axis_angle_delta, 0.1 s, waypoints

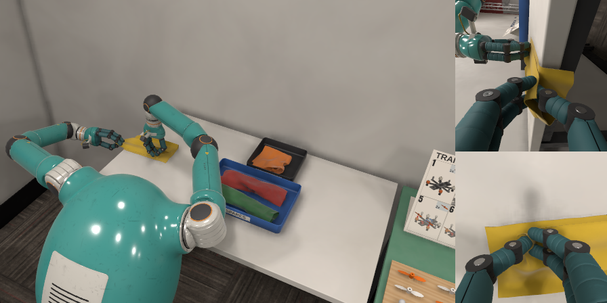R 506 195 21, 0 2 -100, 1 100 2, 0, tips 0 -7 145, 12 4 147, -12 4 146. L 501 367 13, 22 -97 -7, 0 7 -100, 0, tips 0 7 146, 12 -1 147, -12 0 147. Base. Camera -632 -590 1163, 71 29 -64, 42 -91 5

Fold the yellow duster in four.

right position: 0.0 0.1 -0.4; rotation: -0.54 -0.84 0.04 0.1; thumb: 0.0 2.5 -1.5; index: 0.0 -2.1 -1.1; middle: 0.0 -1.9 -1.1
left position: 0.1 0.2 0.0; rotation: 0.26 0.82 0.52 0.7; thumb: 0.0 -2.6 -1.6; index: 0.0 2.2 -1.2; middle: 0.0 2.0 -1.2
base: 0.0 -0.1 0.0
